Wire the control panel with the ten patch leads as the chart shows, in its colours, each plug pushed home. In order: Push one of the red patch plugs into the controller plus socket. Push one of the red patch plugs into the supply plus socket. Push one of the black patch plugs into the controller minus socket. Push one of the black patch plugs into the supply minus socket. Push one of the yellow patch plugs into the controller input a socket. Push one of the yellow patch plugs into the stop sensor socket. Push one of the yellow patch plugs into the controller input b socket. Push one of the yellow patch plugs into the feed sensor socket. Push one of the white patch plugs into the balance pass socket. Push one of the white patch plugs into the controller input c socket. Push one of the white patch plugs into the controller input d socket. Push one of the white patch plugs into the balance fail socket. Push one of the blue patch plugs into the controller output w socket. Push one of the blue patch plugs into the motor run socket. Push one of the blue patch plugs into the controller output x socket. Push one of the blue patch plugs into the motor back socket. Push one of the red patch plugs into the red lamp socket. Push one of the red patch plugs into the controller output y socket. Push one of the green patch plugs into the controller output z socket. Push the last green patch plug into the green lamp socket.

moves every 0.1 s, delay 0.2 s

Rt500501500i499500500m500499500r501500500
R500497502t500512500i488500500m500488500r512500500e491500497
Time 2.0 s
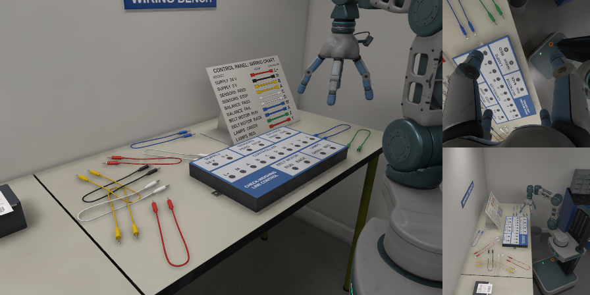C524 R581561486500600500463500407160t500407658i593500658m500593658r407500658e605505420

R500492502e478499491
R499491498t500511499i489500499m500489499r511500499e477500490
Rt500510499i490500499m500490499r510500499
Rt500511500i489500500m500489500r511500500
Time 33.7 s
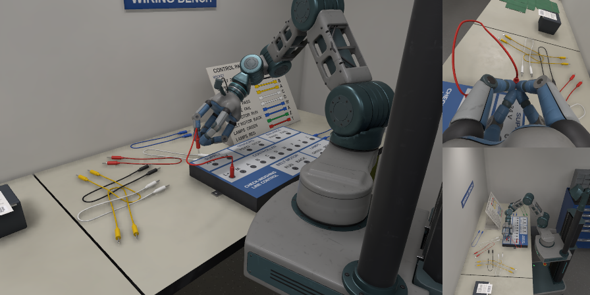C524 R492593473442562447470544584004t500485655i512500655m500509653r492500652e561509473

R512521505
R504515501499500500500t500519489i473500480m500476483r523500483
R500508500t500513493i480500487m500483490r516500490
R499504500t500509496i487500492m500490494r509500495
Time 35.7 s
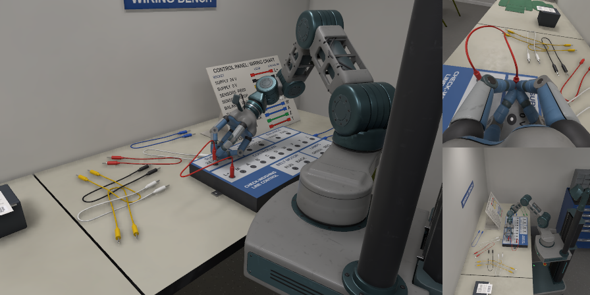C524 R499605476440557444471550581005t500485655i513500655m500510654r491500653e564520481

Rt500519488i471500479m500474481r525500482
R500498500t500522486i468500475m500471477r528500478
R500495501t500523484i466500473m500470475r529500476
R501496501t500521486i469500476m500473478r526500479
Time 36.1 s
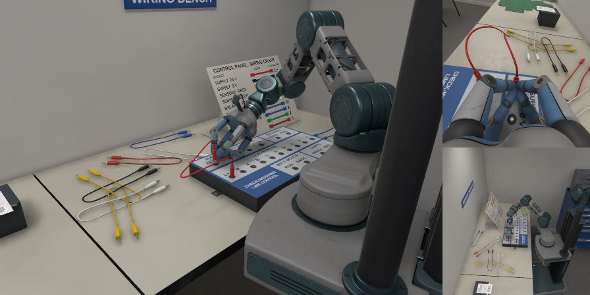C524 R499605476440557444471550582005t500485655i512500655m500509653r492500653e564519481

R502499501t500516490i476500483m500480485r519500486
R502502501t500511494i483500490m500487492r512500493
R501503501t500509496i486500492m500490494r509500495
R500502500
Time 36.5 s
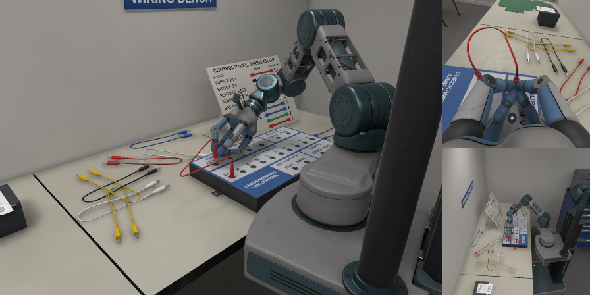C524 R499604476441557444471550582005t500485655i512500655m500509653r491500653e565519481

Rr510500494
hold
hold
hold
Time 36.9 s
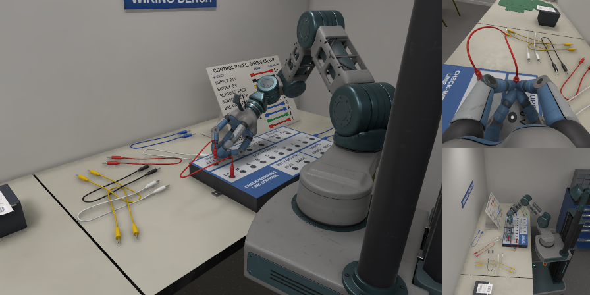C524 R499605476441557444471550582006t500485655i513500655m500510654r491500653e565519481

R500501500
R500502500
hold
hold
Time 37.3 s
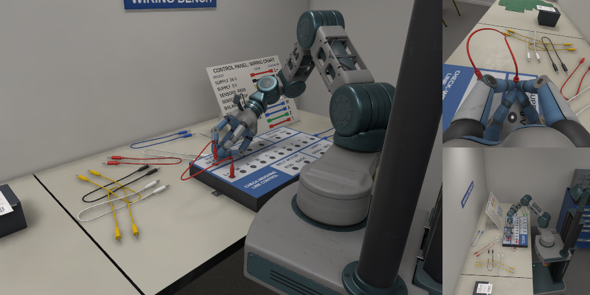C524 R499605476441557444471550582006t500485655i513500655m500510654r491500653e564520482

R500501500
hold
Rt500510494i484500490m500487492r512500492
Rt500513492i480500487m500483489r516500489
Rt500516491i476500484m500479486r520500486
Rt500518489i473500480m500476482r523500483
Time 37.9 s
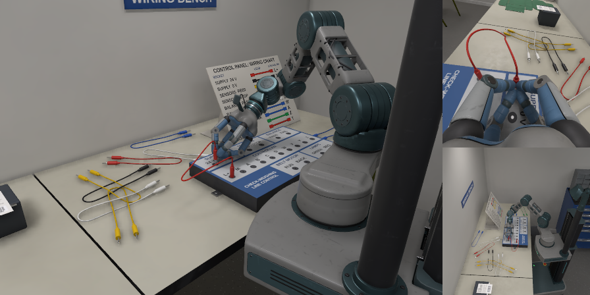C524 R499605476440557444471550582005t500485655i513500655m500510653r491500653e564520482

Rt500522486i468500475m500471477r528500478
R500499500t500523484i466500473m500470475r529500476
R500497500m500470476
R501498501t500521486i469500476m500473479r526500480
R502500502t500516491i476500484m500480486r519500487
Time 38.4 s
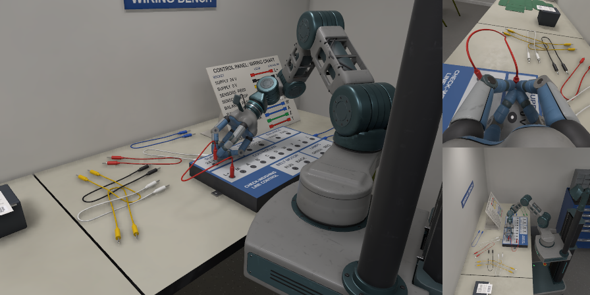C524 R499605476440557444471550582005t500485655i512500655m500509653r492500652e564519481

R501502502t500511494i484500490m500487492r512500493
R500503500t500509496i486500492m500490494r509500495
hold
R500502500t500512494i482500489m500485491r514500491
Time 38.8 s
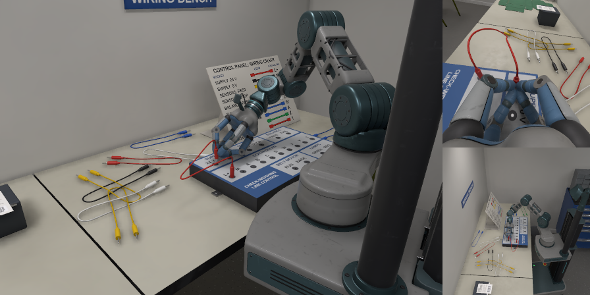C524 R500605477440557444471550581005t500485655i512500655m500509653r491500653e565520482

Rt500514492i478500486m500481488r518500488
Rt500517490i475500482m500477484r521500485
Rt500519488i471500479m500474481r525500482
Rt500522485i468500475m500471477r528500478
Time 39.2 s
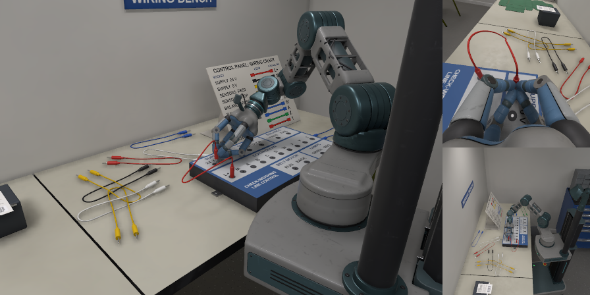C524 R500605477440557443471550581005t500485655i512500655m500509653r491500653e565520482

R500500500t500523484i467500473m500470475r529500476
R500498500
R500497501
R501498501t500518489i473500481m500477483r522500484
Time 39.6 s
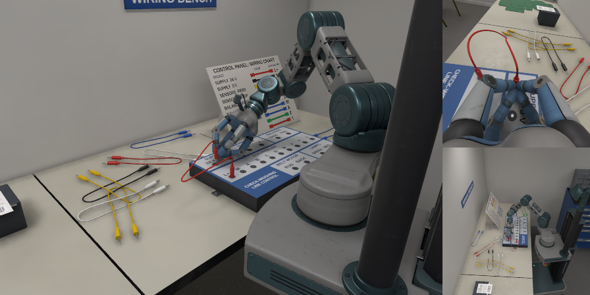C524 R500605477440557444471550581005t500485655i512500655m500509653r492500653e565520482

R501501501t500513493i481500488m500484490r515500491
R501503501t500509496i487500492m500490494r509500495
R500503501
R500502500m500489493r510500494
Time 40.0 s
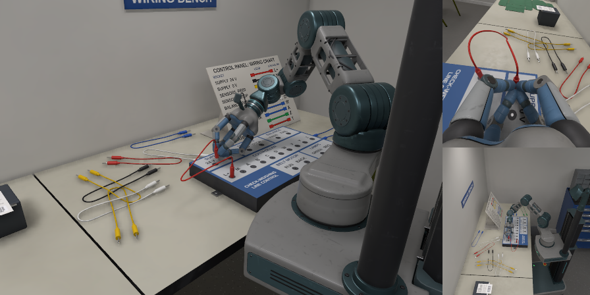C524 R500605477441557444471550582005t500485655i512500655m500509653r491500653e565520482

Rt500510494i484500490m500486491r512500492
Rt500513492i480500487m500482488r516500489
Rt500516490i476500483m500478484r521500485
R500500500t500519488i471500479m500474480r524500481
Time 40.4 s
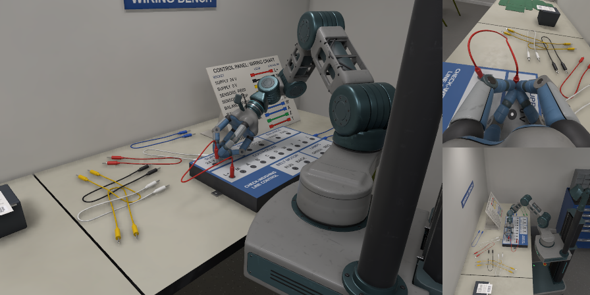C524 R500605477440557444471550581006t500485655i512500655m500510654r491500653e565520482

R500498500t500522486i468500475m500471477r527500478
R498497498t500523485i467500474m500470476r529500477
R496498495t500518489i473500481m500476483r522500484
R495501496t500513493i481500488m500483490r514500491
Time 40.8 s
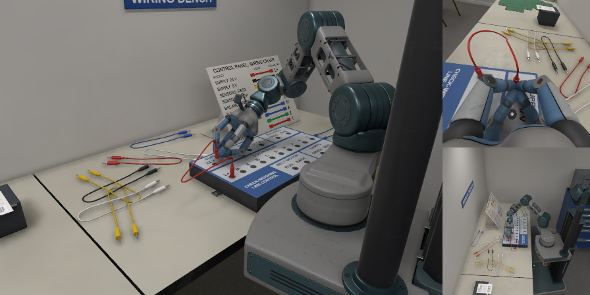C524 R500605477440557444471550582005t500485655i512500655m500509653r492500652e565519482

R497504498t500509496i487500492m500489494r509500495
hold
hold
R501500500
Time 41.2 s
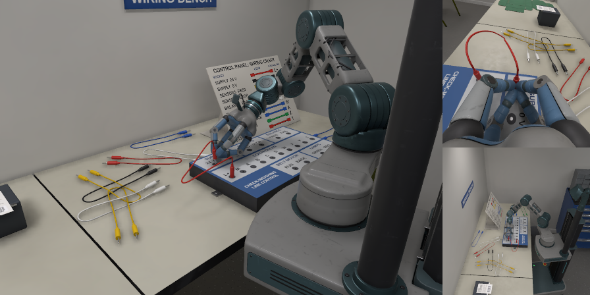C524 R498605476441557444471550582006t500485655i512500655m500510654r491500653e564520482

hold
R500501500
hold
R500501500
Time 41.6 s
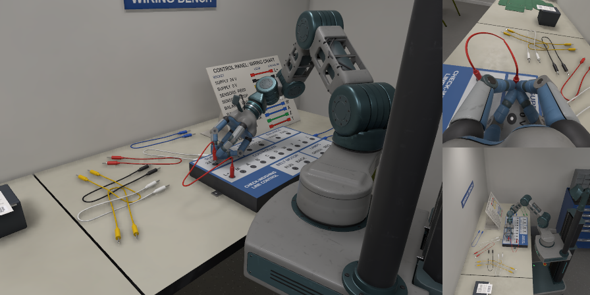C524 R499606476441557444471550582006t500485655i512500655m500510654r491500653e564520482

hold
hold
hold
hold
R501501501501501499500
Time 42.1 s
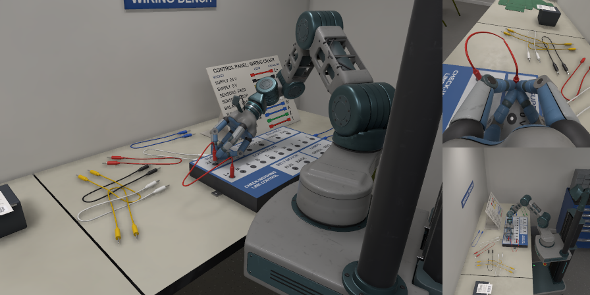C524 R499606476441557444471550582006t500485655i512500655m500510654r491500653e564520482

R502503502502501497500
R502504501503501496500
R501505500503501495500t500510494i484500490m500486491r512500492
R500505500503501495500t500513492i480500487m500482488r516500489
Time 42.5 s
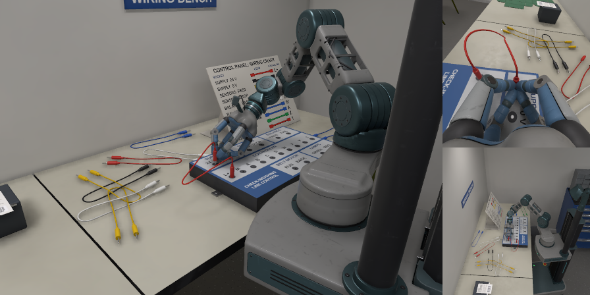C524 R499607476442560446473549583006t500485656i513500655m500510654r491500653e564518480

R499504500502500496500t500512493i481500488m500483489r515500490
R500503500t500509495i486500492m500489493r509500494
R500503500501500499500t500512494i482500489m500485490r513500491
Rt500514492i478500486m500481487r517500488
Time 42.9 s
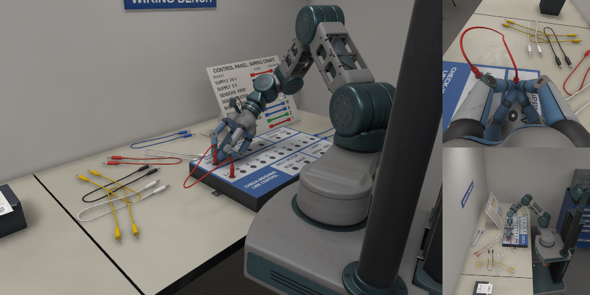C524 R499608476444565448476548584006t500485655i513500655m500510654r491500653e563516479

Rt500517490i474500482m500477484r521500485
Rt500519488i471500479m500474481r524500482
R500501500t500522486i468500475m500471477r527500479
Rt500523484i466500473m500470475r528500477
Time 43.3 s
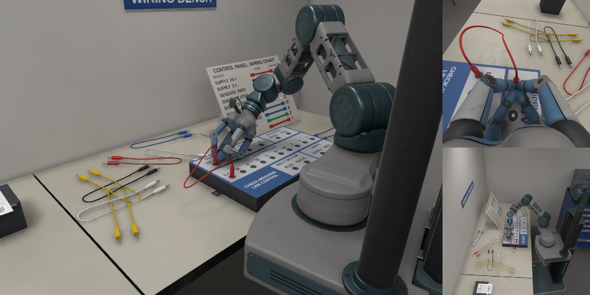C524 R499608476444565448476547585005t500485655i513500655m500509653r492500652e563516478

R500500500t500522485i467500474m500470476r527500478
Rt500516491i476500484m500480486r518500487
Rt500501499i496500497m500500499r498500500
R500497500t500492502i510500502m500513504r486500505
R499493499502500497500t500491503i512500503m500513504r485500505
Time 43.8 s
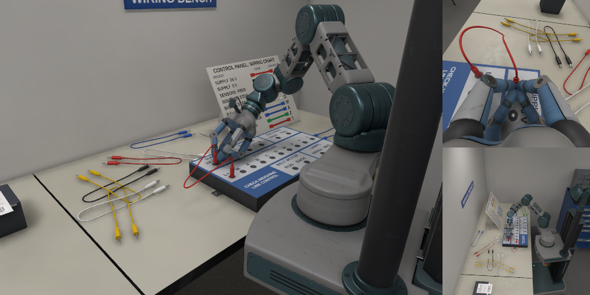C524 R499608476445565448477547585006t500485655i513500655m500510653r492500652e563516478

R497489496512500487500t500490503i513500503
R494487492522500477500t500496501i506500502
R492487490526499472500t500499500i501500501
R492489492527500471500t500502499i498500500m500501500r500500501
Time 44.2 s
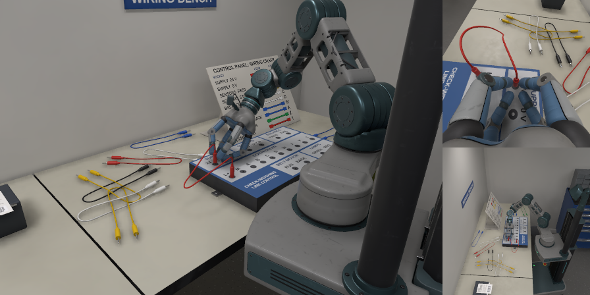C524 R499605476454577456482540590027t500476658i524500657m500522657r478500657e560505465

R492491493527500471500t500507497i490500496m500491496r510500496
R493492493525500474500t500505500i494500500m500495500r505500500
R496495496516500484500r505500500
Rt500502502i498500502m500499502r502500502
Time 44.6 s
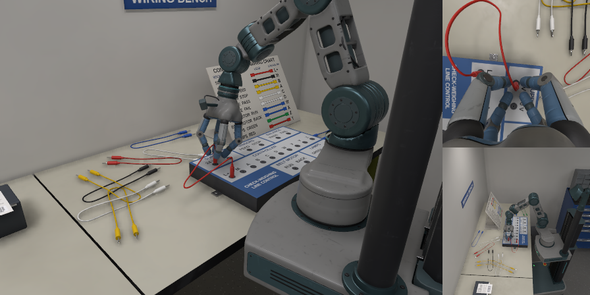C524 R496602473490599491492509599021t500479656i520500656m500519656r481500656e551495446

R501500500t500504501i496500501m500497501r503500501
Rt500505500i495500500m500496500r505500500
Rt500506500i494500500m500495500r506500500
Rt500506500i494500500m500495500r506500500
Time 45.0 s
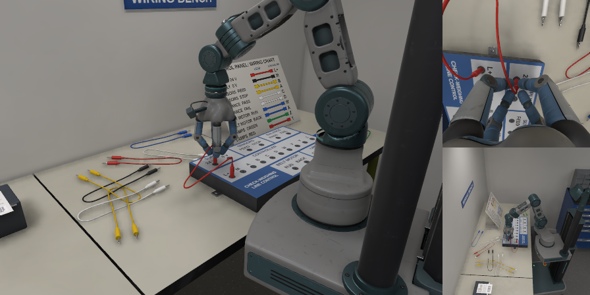C524 R496601473500600500492500600014t500483658i516500658m500516658r484500658e549495445

R500500500t500506500i499500500m500495500r505500500
Rt500501499m500497500r500500499
Rt500507496i489500494m500491495r510500494
hold
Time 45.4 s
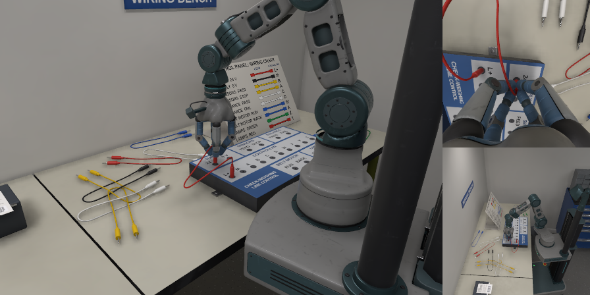C524 R496601473500600500492500600006t500488659i513500659m500513658r488500659e549495444

R500503500t500507497i488500495m500491495r511500495e500504501
R500505500
R501507500t500506497
R500509500
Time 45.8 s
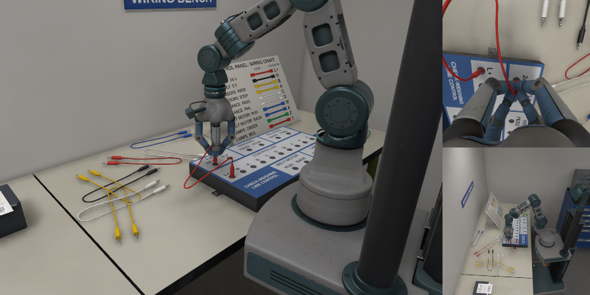C524 R496601473500600500492500600003t500489658i511500658m500511657r490500657e549495445

R501510500
R501510500
hold
hold
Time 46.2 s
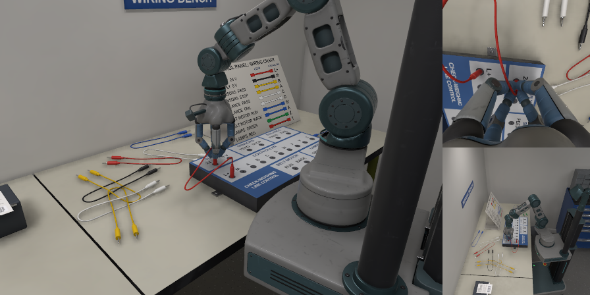C524 R496603473500600500492500600003t500490657i511500658m500511657r490500657e548496445

hold
hold
hold
R500504500i490500495r509500496
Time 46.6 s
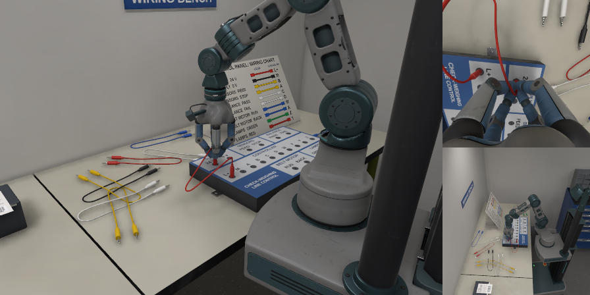C524 R496603473499600500492500600003t500490657i511500658m500511657r490500657e548496445

R501501500t500503498i494500496m500495497r505500497
R501500500t500494499i504500498m500504499r495500499
Rt500490500i510500499m500510500r490500500
R500501500t500489500i510500500m500510500r489500500
Rt500493501i508500501m500508501
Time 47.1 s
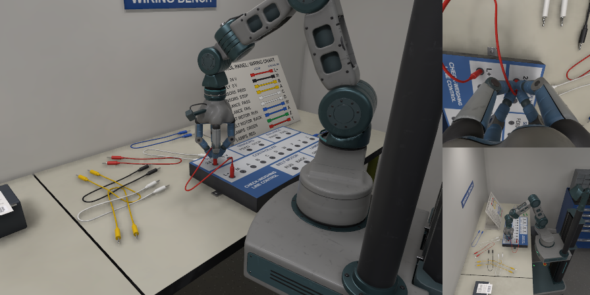C524 R496602473500600500492500600007t500487656i513500657m500513657r488500657e549496445

hold
R500499500t500498500i503500500m500503500r497500500
R500496500m500502500
R500492500t500499500i501500500
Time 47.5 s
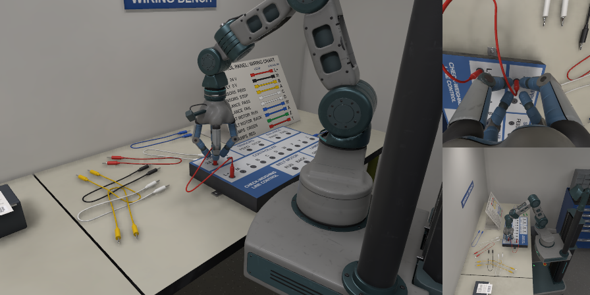C524 R496603473500600500492500600025t500478657i522500658m500522657r478500657e548496445

R500486500
R500480500
R500474500
R499471500i499500500
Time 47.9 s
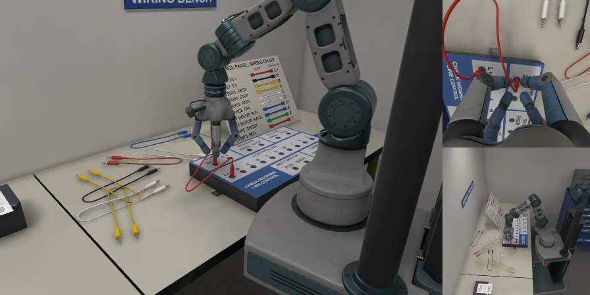C524 R496598473500600500492500600028t500477657i523500658m500523657r477500657e551494443

R491475501503500497500t500505498i492500497m500493497r507500497
R480481502506499495500t500502500i498500500m500498500r502500500
R464488504509499492500t500506497i491500496m500491496r509500496
R454494505512498490500t500498501i502500501m500502501r498500501
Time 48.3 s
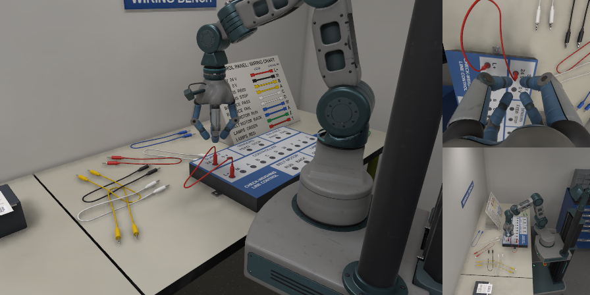C524 R494587473502600503492497600023t500479657i520500657m500521656r479500656e551493442

R449501504514498489500t500504498i493500497m500493497r506500497
R448507503514498489500t500508497i487500494m500488495r512500495
R449512504514498489500t500511495i484500492m500485492r515500492
R450517504515498490500t500497502i504500502m500503502r497500502
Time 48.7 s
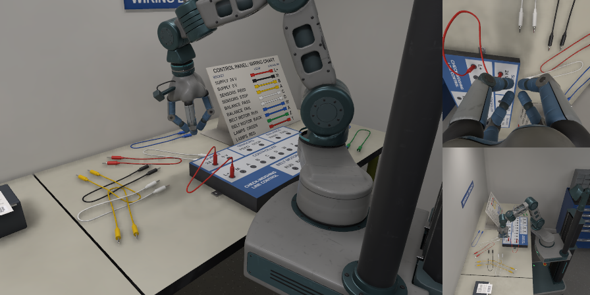C524 R475585476515597519488483598016t500481656i516500655m500517655r483500655e523498441

R452524504515498490500t500492504i511500505m500510505r490500505
R457528503513498490500r490500505
R467530503510498492500
R480527502508498495500
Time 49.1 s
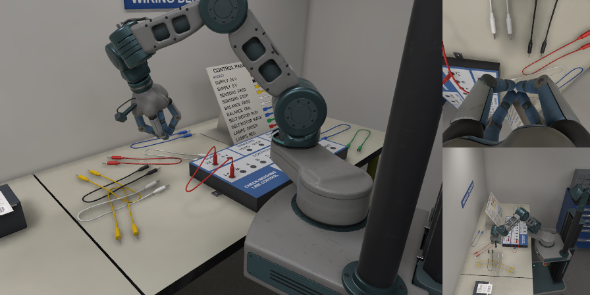C524 R455592478528589537483467593017t500481657i516500656m500517656r483500655e490511434

R491517502505499497500
R497507501
hold
hold
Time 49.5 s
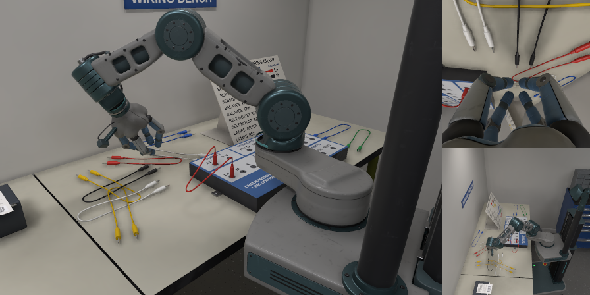C524 R447601479534583544479461590023t500479657i520500657m500521658r479500657e479518431

R500501500
hold
R500502500501500500500
R499514498506500496500
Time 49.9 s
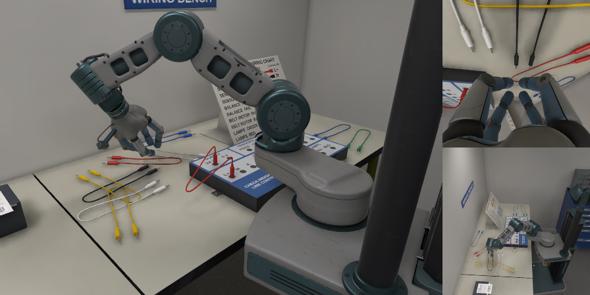C524 R447602479534583545478460589023t500479657i520500657m500521658r479500657e479518431

R498528497512501491500
R496535496515501489500
R497534498514501489500
R500526499509500493500
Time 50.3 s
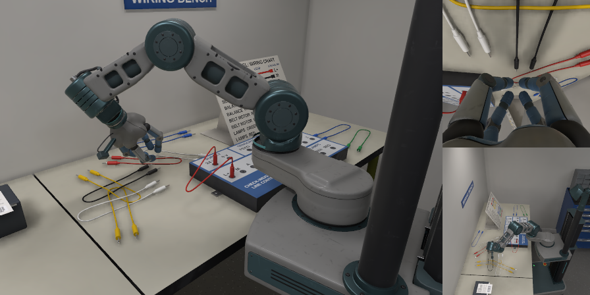C524 R447609479541574553476453585023t500479657i520500657m500521658r479500657e468529425

R500517500
R502507501
R501503501
R501503501500500500500t500498501i502500501
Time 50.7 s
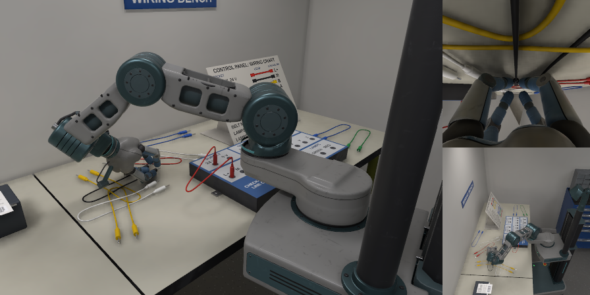C524 R447618478547564561472446579022t500480657i519500657m500521658r479500657e462538421

hold
Rt500497501i503500501
hold
R500502501t500496502i504500502
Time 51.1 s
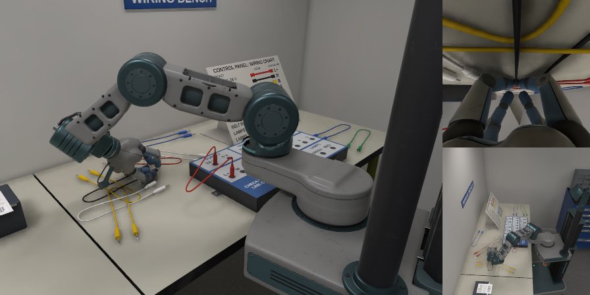C524 R447618478546564561472446579021t500481656i519500657m500521658r479500657e462538421

R500501501
hold
Rt500496502i504500502
Rt500497501i503500501m500495500r504500500
Rt500498501i501500501
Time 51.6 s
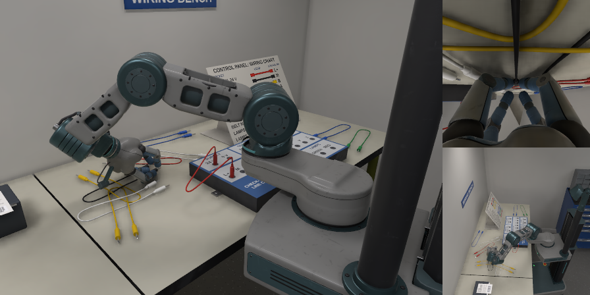C524 R447618478547564561472446579022t500480657i520500657m500521658r479500657e462538421

Rt500499500i501500500r505500500
Rt500505498i492500497m500492496r507500497
Rt500515492i476500487m500478486r522500487
R500501500t500524485i464500475m500466474r533500475
Rt500518489i472500481m500477483r522500483
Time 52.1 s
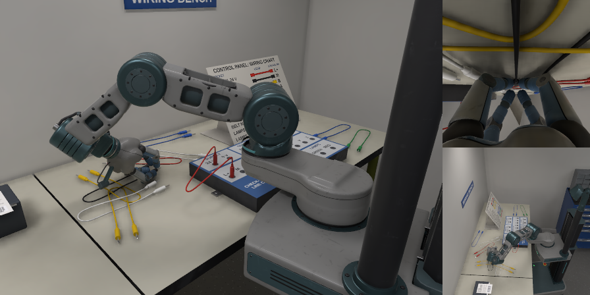C524 R447618478547564561472446579013t500482656i518500656m500514656r486500656e462538421

Rt500512494i480500488m500487491r513500491
Rt500509496i485500491m500489493r511500493
Rt500512494i481500488m500485490r516500490
Rt500515492i477500485m500480487r520500487
